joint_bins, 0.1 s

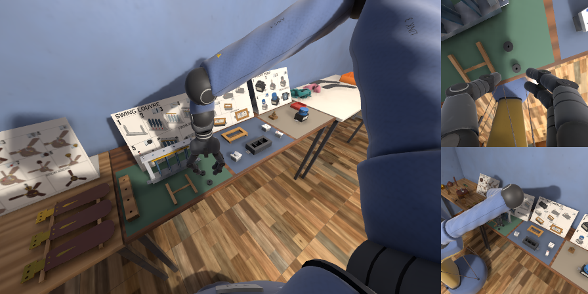R joints 124 25 -119 131 -60 15 -74, 549 -60 100, 0 0 -100, -6 -100 0, 48, tips 0 -39 177, 15 32 178, -15 32 178. Torso joints 566. Base. Camera 138 -24 589, 73 -17 -66, -23 -97 0

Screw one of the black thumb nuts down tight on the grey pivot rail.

127 128 127 128 129 126 124 70 128 128 127 128 126 127 128 127 127 128 128 128 128
